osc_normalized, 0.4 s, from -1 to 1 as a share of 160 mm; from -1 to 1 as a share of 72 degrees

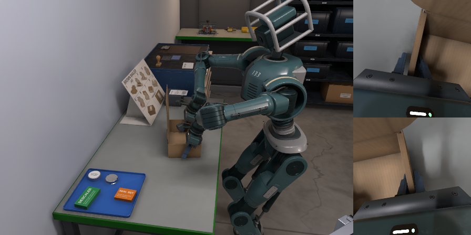R 438 -131 24, 41 -6 -91, 2 -100 8, 14. L 432 106 22, 40 8 -91, 1 -100 -8, 30. Base. Camera 451 1285 863, 1 -88 -48, -100 0 -1

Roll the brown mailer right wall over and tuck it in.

[-0.001, -0.004, -0.044, 0.001, -0.003, -0.001, 0.64, 0.000, 0.000, 0.000, 0.000, 0.000, 0.000, 0.45, 0.000, 0.000, 0.000]
